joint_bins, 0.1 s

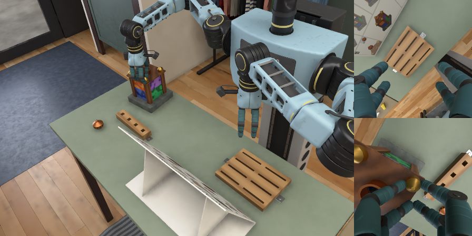R joints 73 120 -77 125 -85 83 146, 272 -491 165, 1 -1 -100, 78 63 0, 21, tips 18 -18 131, 19 19 131, -19 7 127, -19 -7 127. L joints 98 29 -75 135 -71 98 -33, 252 51 251, 0 0 -100, -78 -63 0, 79, tips 19 48 131, 19 -48 131, -19 -48 131, -19 48 131. Torso joints 730. Base. Camera 802 453 895, -44 -60 -67, -75 65 -10

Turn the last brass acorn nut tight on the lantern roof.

131 127 126 129 128 130 86 60 128 128 128 128 129 128 128 128 128 128 128 128 128 128 128 128 128 128 128 182 128 128 128 128 128 128 128 128 128 128 128 128 128 128 128 128
